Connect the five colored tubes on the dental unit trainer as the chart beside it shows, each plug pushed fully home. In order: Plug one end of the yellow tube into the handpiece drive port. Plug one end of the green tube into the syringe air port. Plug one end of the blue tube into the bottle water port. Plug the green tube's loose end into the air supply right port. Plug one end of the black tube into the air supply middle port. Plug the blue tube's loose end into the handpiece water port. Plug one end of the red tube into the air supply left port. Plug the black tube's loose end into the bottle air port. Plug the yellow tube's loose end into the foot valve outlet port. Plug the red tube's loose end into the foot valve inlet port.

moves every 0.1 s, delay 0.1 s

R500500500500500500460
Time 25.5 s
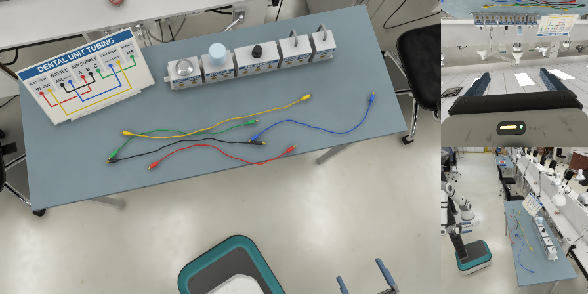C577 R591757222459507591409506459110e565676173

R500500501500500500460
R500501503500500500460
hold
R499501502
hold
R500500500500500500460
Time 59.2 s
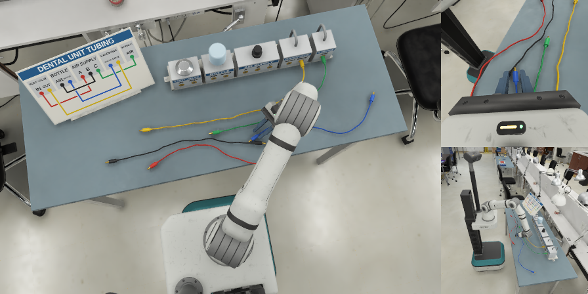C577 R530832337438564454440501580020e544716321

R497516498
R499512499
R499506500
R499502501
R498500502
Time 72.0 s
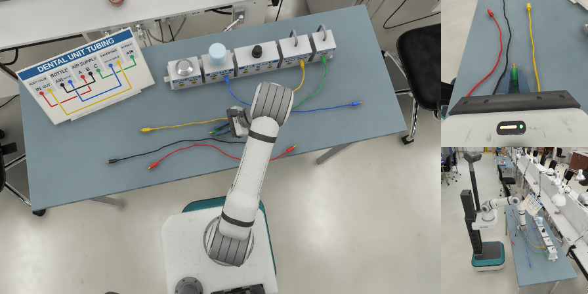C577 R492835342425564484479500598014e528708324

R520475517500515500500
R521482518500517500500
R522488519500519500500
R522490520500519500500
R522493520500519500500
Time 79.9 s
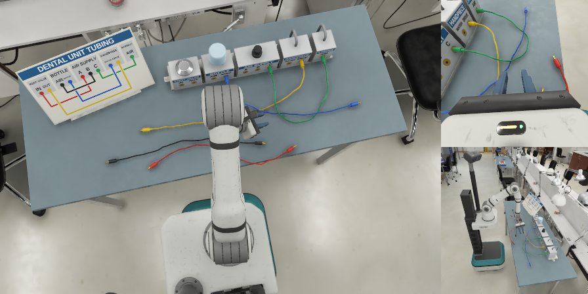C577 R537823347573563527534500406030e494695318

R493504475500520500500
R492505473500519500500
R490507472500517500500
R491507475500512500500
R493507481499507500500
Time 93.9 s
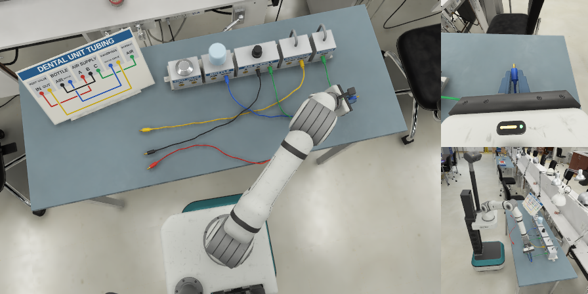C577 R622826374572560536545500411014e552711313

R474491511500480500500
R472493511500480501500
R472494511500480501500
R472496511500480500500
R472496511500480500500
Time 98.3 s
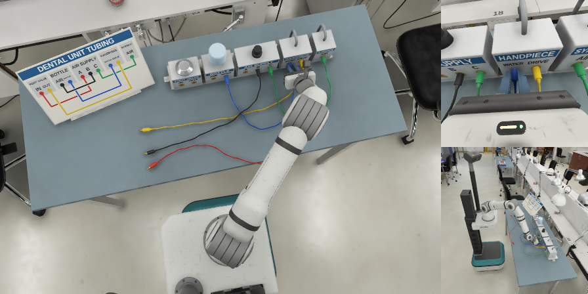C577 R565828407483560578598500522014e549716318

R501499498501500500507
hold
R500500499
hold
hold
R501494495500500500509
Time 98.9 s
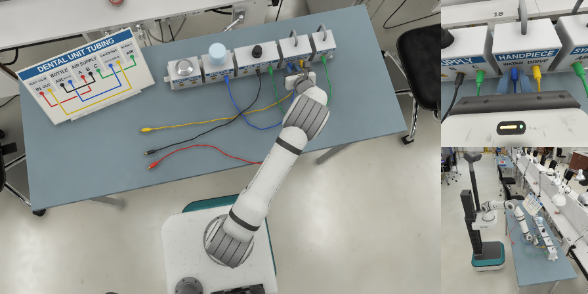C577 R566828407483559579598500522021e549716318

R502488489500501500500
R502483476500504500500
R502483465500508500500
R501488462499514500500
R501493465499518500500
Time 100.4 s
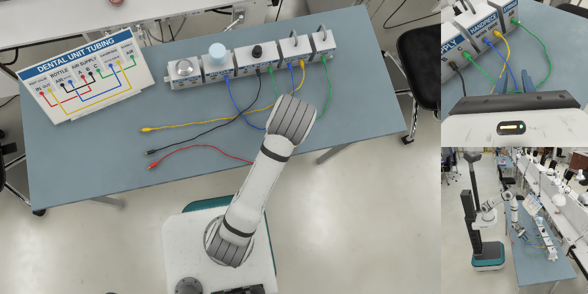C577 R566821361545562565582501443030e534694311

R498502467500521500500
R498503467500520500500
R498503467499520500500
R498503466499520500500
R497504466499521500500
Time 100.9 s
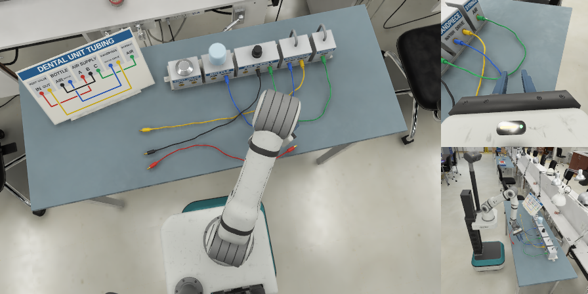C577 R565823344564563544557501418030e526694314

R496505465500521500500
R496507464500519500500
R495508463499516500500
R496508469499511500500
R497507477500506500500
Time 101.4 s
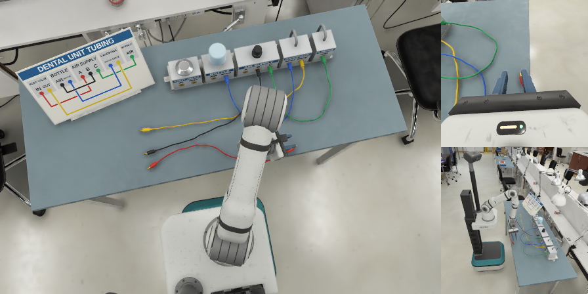C577 R563826326574563523530500405030e520697318

R499504488
hold
R500500500
hold
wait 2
R501504501499501500505
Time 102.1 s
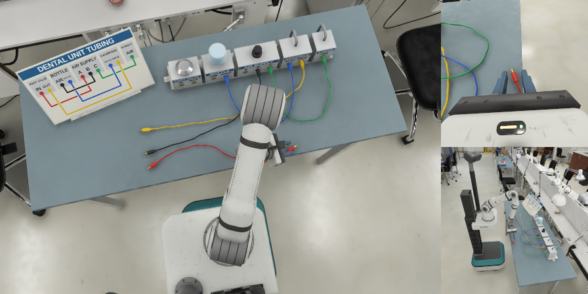C577 R562828323574563522528500404030e520699319

R503509502
R504515502500502500500
R505519501500502500500
R504518501500502500500
R502514501500501500493
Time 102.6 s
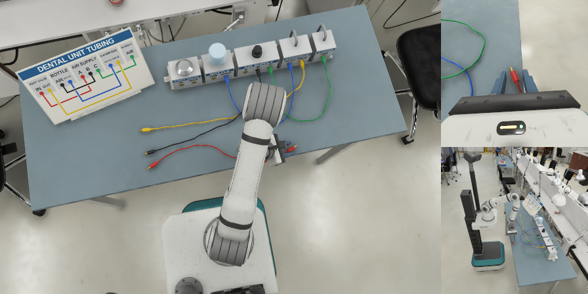C577 R564835324575563519525500403035e522706324

R501509500
R501507500
R501504500
hold
hold
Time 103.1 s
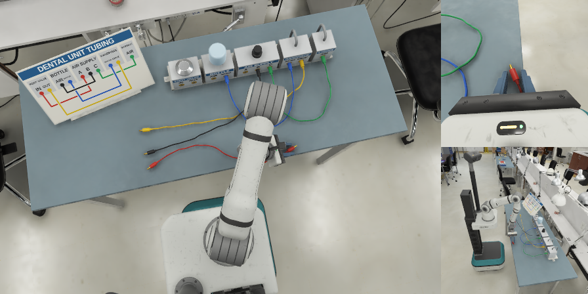C577 R565838324575563519525500403028e523710325

R500500500500500500472
hold
hold
hold
hold
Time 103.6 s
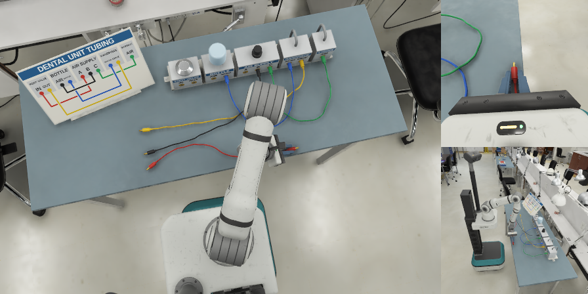C577 R565838324575563519525500403013e523710325

hold
hold
hold
hold
hold
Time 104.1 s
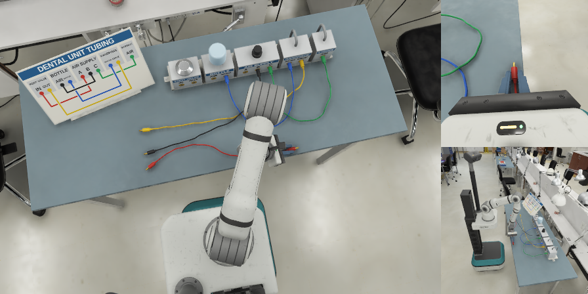C577 R565838324575563519525500403013e523710325

R499492501
R498483503500499500500
R493474512500494500500
R489471520500489500500
R485475526500484500500
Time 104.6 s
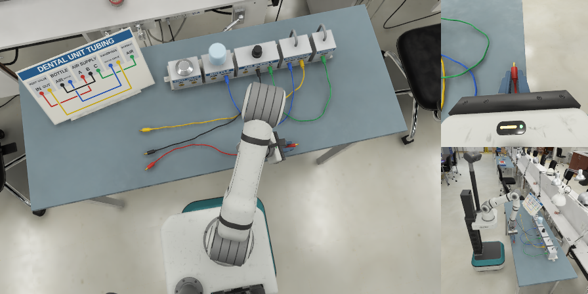C577 R562829329573563525532500405013e520700320

R484482527500481501500
R484489528500479501500
R483491528500479500500
R482493528501480500500
R482494528501480500500
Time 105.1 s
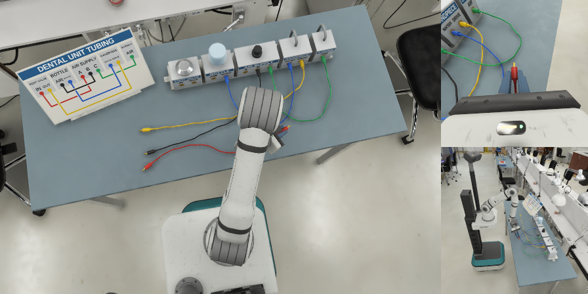C577 R553823343560563548563500422013e518693315

R482496529500479501500
R482497529500479501500
R481498528500479501500
R481499527500480500500
R481499527500480500500
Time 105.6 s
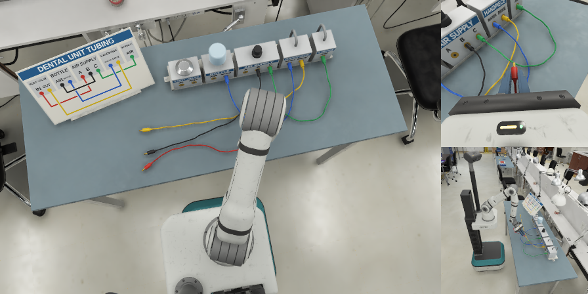C577 R544821357539564566586500449013e519692314

R481500528501479500500
R481501527501479501500
R481502527500479501500
R481503527500479501500
R481504526500480500500
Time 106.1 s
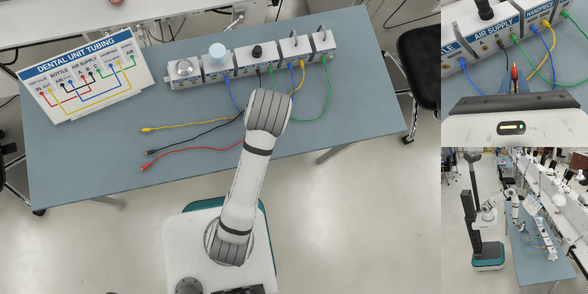C577 R534822371512563576599500484013e523693314

R482505525500480500500
R481506526500480500500
R482509528500481501500
R483512530500483501500
R487511527500489501500
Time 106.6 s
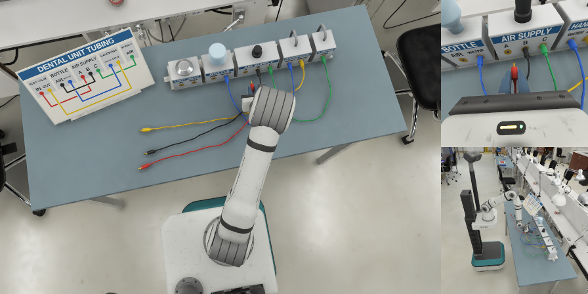C577 R525826385487563576599500517013e526700318

R492508520500495500500
R496504511
hold
hold
hold
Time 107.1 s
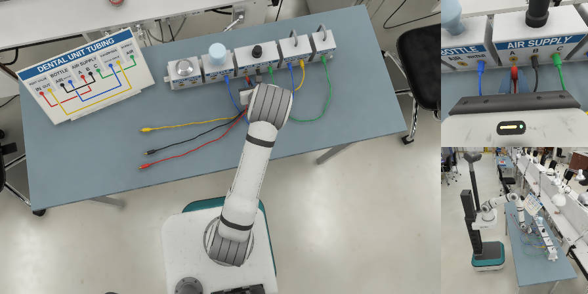C577 R523828391483564575598500521013e525703321

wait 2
R499499502501499500500
R499498505
R498499508501499501500
R498499509
R498500509
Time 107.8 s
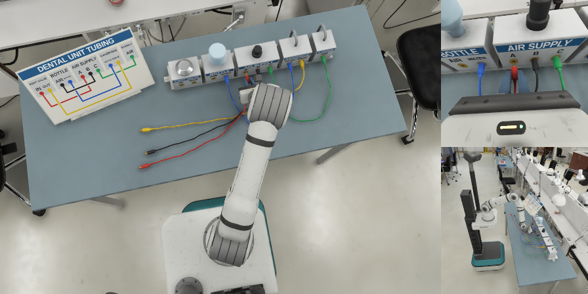C577 R522828393482563576597501523013e525704322

R498500510
R497499512501500500500
R496499515502500500500
R496499516503500500500
R496499518504499500500
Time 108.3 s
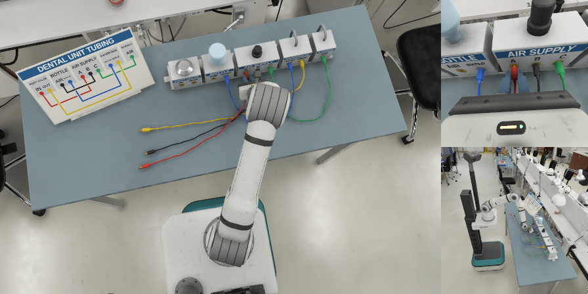C577 R522828396483563575598501522013e523705322

R496499516
hold
hold
R498498508502499501500
R499499502501499500500
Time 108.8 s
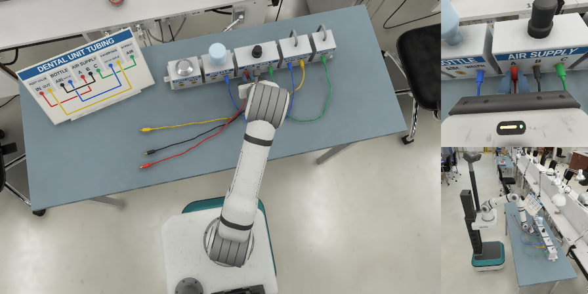C577 R521828397482563576597501522013e523705323

R500499500
R500499498501500500510
R500499498501500500508
hold
hold
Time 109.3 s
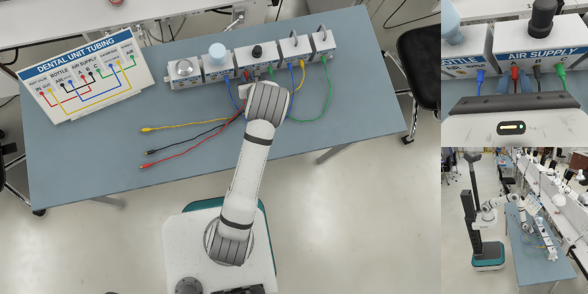C577 R521828397482562576597500523022e523705322

hold
hold
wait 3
R501493496500500500509
R499487490500499500500
R490483479500497500500
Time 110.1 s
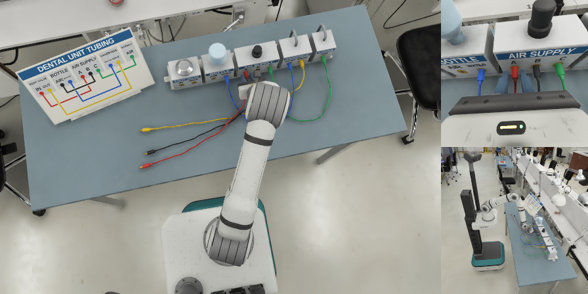C577 R521826395482562576597500523030e524702321

R479484469500494500500
R470488466500489500500
R465493468500485500500
R464497472500482500500
R465498474500480500500
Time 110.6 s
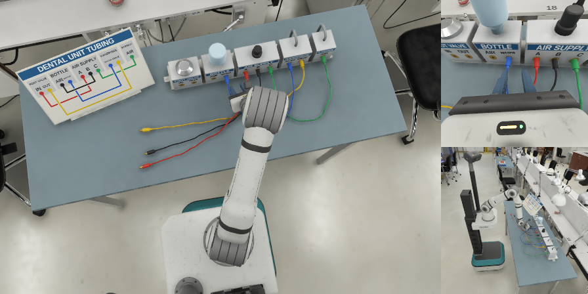C577 R507821379467562571591500542030e520695316

R466499475500480500500
R466500475500480501500
R466500475500480501500
R466500475500480500500
R466500475500480500500
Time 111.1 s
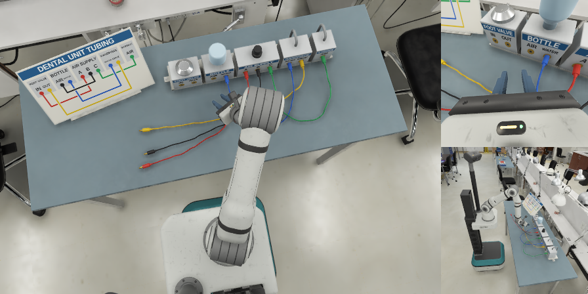C577 R490821366445562555571500571030e518694316

R466501476500481500500
R467501475499481500500
R467501475500480500500
R467501475500480500500
R467502475500481501500
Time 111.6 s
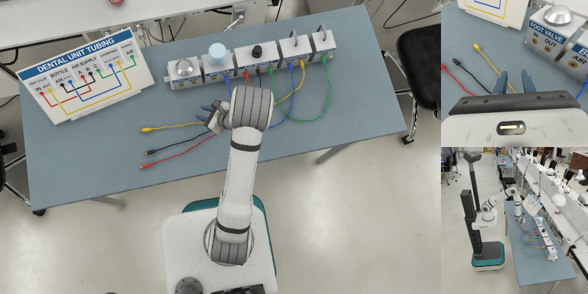C577 R472821354430563534543499590030e511694317

R467502475500481501500
R468502475500480500500
R468502475500480500500
R468502475499480500500
R469503475499481500500
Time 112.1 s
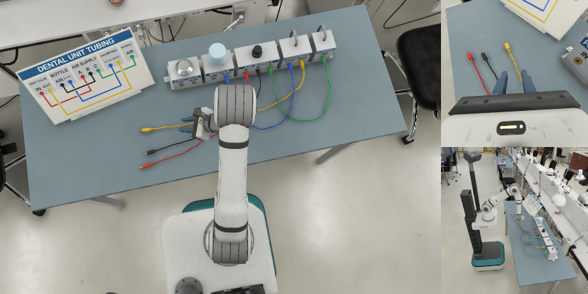C577 R456823341423563507509500600030e501695319

R469503475500481500500
R469504474500481500500
R468504474500481500500
R466506474500483500500
R466507474500486500500
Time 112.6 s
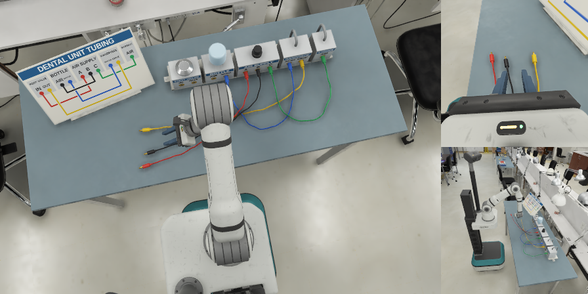C577 R439825328425563482477500597030e487698319

R472507479500492500500
R482505486
R492503493500499501500
R497501498
R499500501500500500500
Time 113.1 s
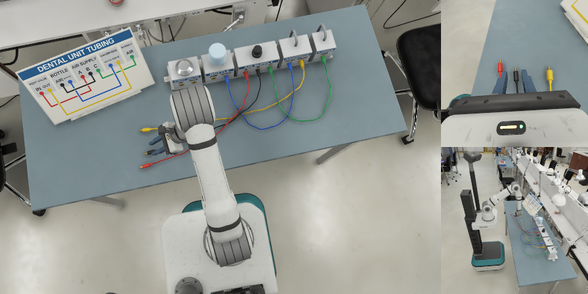C577 R431827322426563476469500595030e479700319

R500499500
hold
hold
hold
R498504500
R496509499
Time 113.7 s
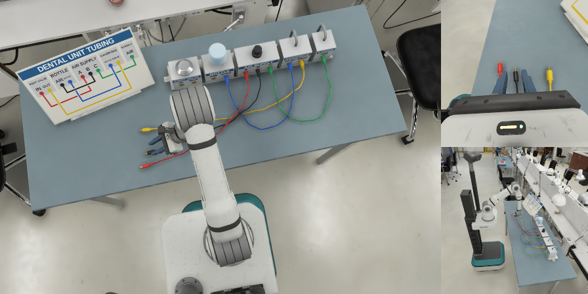C577 R430828322426563476469500595030e478700319

R494516499
R494519499500499500500
R495518498
R497513499500500500492
R499510499
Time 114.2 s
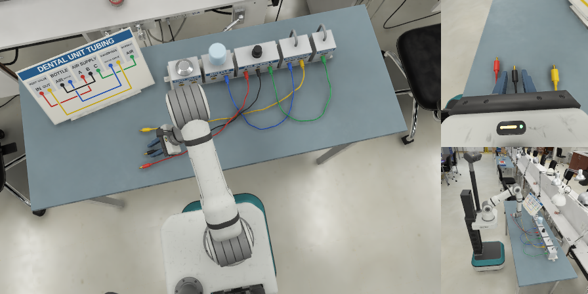C577 R428836321426563476469500595029e475708322

R499508500
R499505500
hold
hold
R500499500500500500478
hold
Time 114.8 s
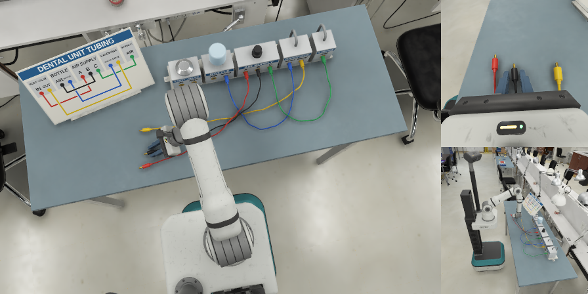C577 R428838321426563476469500595022e474710323

hold
hold
hold
hold
R501493500
R503485502500501500500
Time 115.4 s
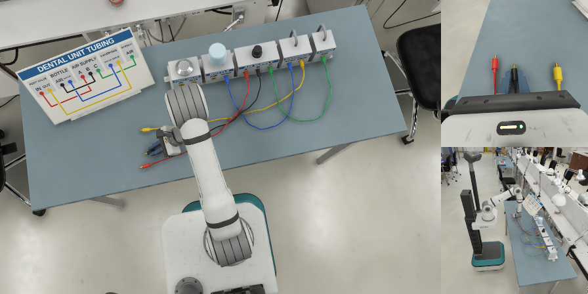C577 R428838321426563476469500595014e474709323

R510476508500504500500
R518472515500509500500
R522475520500514500500
R523483520500517500500
R522489521500518500500
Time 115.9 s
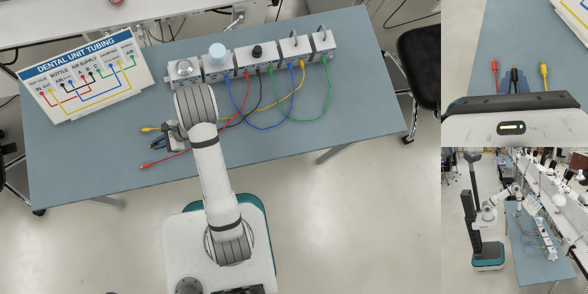C577 R435826327424563487483500599014e484698318

R523492521500519500500
R523493521500519500500
R523494521500519500500
R523495522500519500500
R524496522500519500500
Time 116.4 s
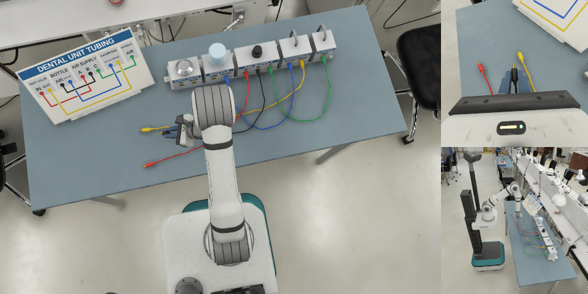C577 R447822338423563512516500599014e494694317

R525497522500519499500
R525498521500519499500
R525498521500520500500
R525499521501520500500
R525499522501519500500
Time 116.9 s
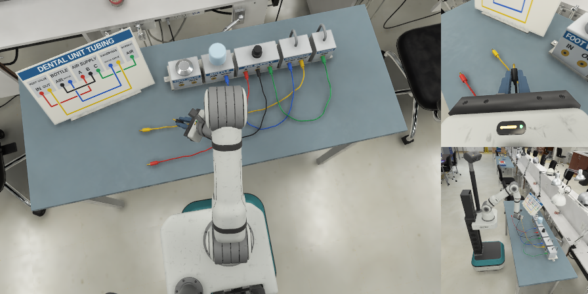C577 R459821349432563538549501587014e500693316

R525500521500519499500
R526500522500519500500
R526501521500519500500
R525502521500519500500
R525502521500520499500
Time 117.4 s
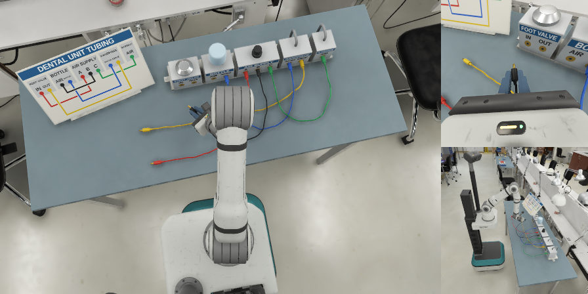C577 R472821360448563558575500567014e502693317

R525503522500520499500
R525503522500519500500
R524505522500519500500
R524506523500519499500
R523510527500517499500
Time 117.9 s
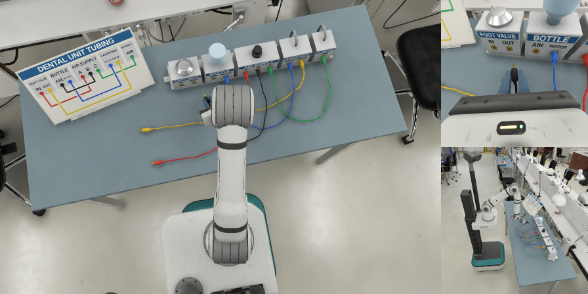C577 R485823371470563572593501538014e502695318

R520512530500514500500
R513511526500509500500
R504508519
hold
R500501503
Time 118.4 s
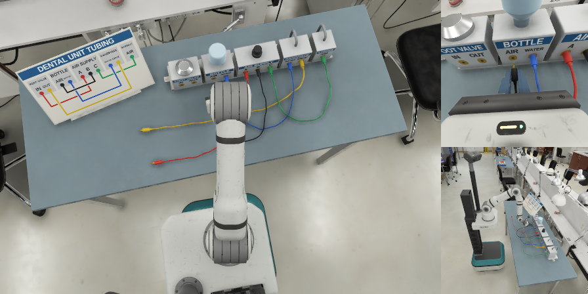C577 R491828384483563576598500521014e501701322

hold
R500499500
hold
hold
R498499504501500500500
R496499509
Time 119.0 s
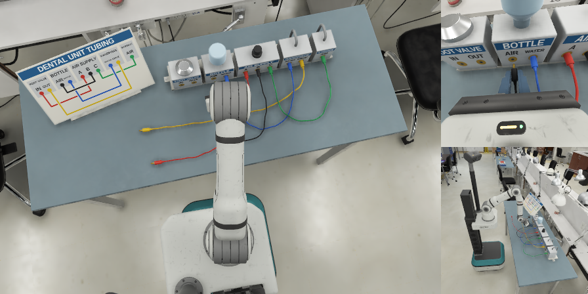C577 R491828384483563576598500521014e501701322

R496499510
R497499509
R498499509
R498500511501500500500
R497499513
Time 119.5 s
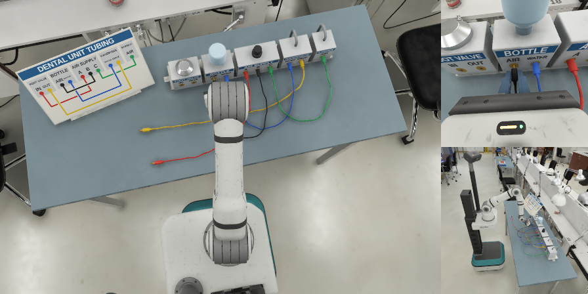C577 R490828389484563576598500521014e500702323

R497499515503500501500
R496499516
R496499519504500501500
hold
R497498515
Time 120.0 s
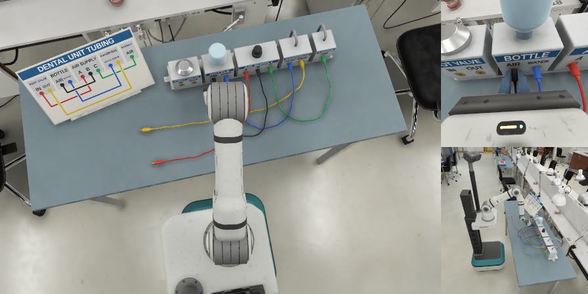C577 R489828391483563576598500521014e499703324

hold
hold
R498498509502500500500
R499499503
R500499500502500500500
R500499499501500500510
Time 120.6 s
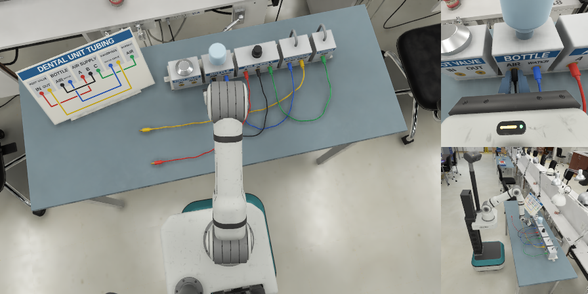C577 R489828391483562576598500521014e499702323

R500499499501500500507
hold
hold
R500500499
hold
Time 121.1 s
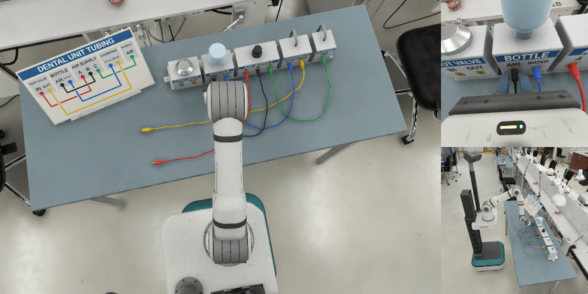C577 R489828391483562577598500521021e499702323

hold
hold
R501494496500500500509
R499487490
R491482480500496500500
R480483473500491500500
